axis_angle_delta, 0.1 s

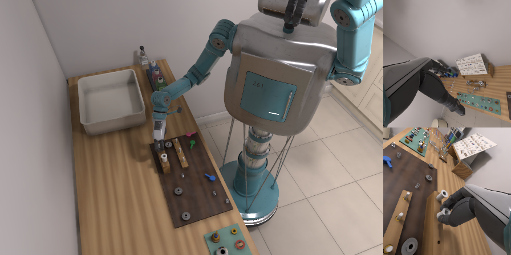R 373 -367 107, 6 2 -100, 95 31 6, 13, tips 15 30 125, 24 56 127, 7 61 126. L 415 60 867, 19 0 -98, -98 0 -19, 96, tips 15 12 123, 21 -106 124, 4 -106 125. Base. Camera 1007 134 1133, -59 -31 -75, -47 88 0

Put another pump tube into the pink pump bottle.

right position: -0.1 0.0 1.1; gripper: 0.0; thumb: 0.1 1.2 -0.4; index: -0.1 -0.5 -0.3; middle: -0.1 -0.4 -0.2
left position: 0.0 0.0 0.0
base: 0.0 0.0 0.0
